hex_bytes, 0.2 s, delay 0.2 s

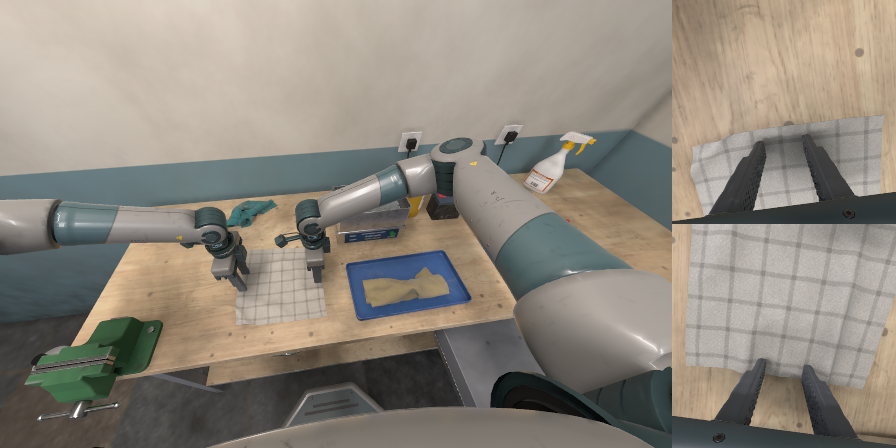R -61 653 372, 0 100 0, -13 0 99, 48. L -294 653 343, 0 100 -1, -13 1 99, 49. Base. Head -8 48. Camera 1582, 0 75 66, 100 0 0

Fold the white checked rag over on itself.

7FF7F881080D7FF810A0A80380280F8008008009E7800800800800800
